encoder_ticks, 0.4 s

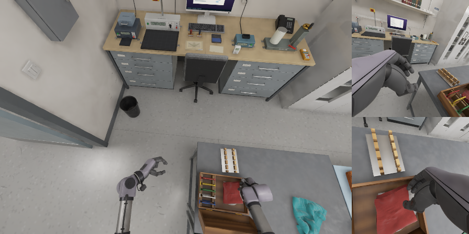R joints -30 19 84 9 -48 58, 158 -417 889, -27 35 -90, 54 -72 -44, 30, tips 15 25 125, 22 69 125, 5 69 126, -11 40 66, -27 37 59. L joints -29 -4 109 58 -54 -23, 279 64 1037, -7 -74 -67, -98 17 -9, 29, tips 15 -25 124, 22 -69 125, 5 -68 125, -11 -40 66, -27 -38 60. Torso joints 775. Base. Camera 220 -2 1865, 41 -1 -91, -3 -100 0
1704,2270,3009,2156,1497,2705,30,15,25,125,22,69,125,5,69,126,-11,40,66,-27,37,59,1723,2008,3289,2711,1438,1788,29,15,-25,124,22,-69,125,5,-68,125,-11,-40,66,-27,-38,60,775,0,0,2048

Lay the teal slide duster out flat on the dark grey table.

1697,2288,3031,2139,1501,2731,30,15,24,125,22,70,125,5,69,126,-12,40,65,-27,37,59,1723,2007,3289,2711,1439,1788,29,15,-25,124,22,-69,125,5,-69,125,-11,-40,66,-27,-38,60,775,0,0,2048
